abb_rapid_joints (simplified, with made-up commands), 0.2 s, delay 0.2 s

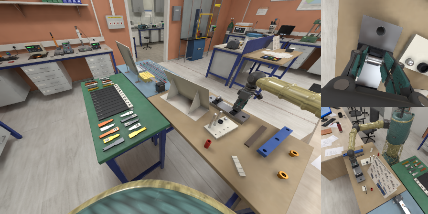R joints 96 43 81 75 96 87 -21, 899 -334 83, 0 0 -100, -79 62 0, 42. Torso joints 606. Base. Camera 130 26 613, 72 24 -65, 32 -95 0
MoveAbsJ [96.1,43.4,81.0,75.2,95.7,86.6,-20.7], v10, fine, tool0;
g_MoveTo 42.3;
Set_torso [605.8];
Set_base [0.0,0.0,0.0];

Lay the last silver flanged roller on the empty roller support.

MoveAbsJ [96.1,43.5,81.0,75.3,95.7,86.5,-20.2], v10, fine, tool0;
g_MoveTo 58.5;
Set_base [-0.3,0.0,0.0];
